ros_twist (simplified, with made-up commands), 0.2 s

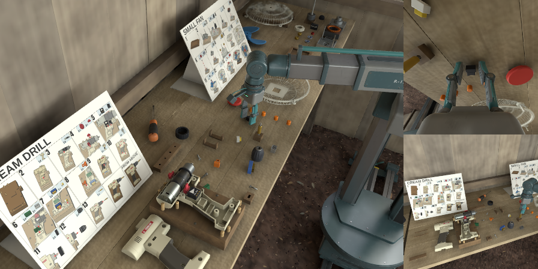R 275 -589 21, 0 1 -100, -44 -90 0, 34. Base. Camera 1345 -275 920, -67 -31 -67, -46 89 5

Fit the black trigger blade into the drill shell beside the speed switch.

twist: {linear: {x: -0.036, y: 0.019, z: 0.010}, angular: {x: 0.00, y: 0.00, z: 0.00}}
gripper: {position: 0.037}
cmd_vel: {linear: {x: 0.000, y: 0.000}, angular: {z: 0.00}}
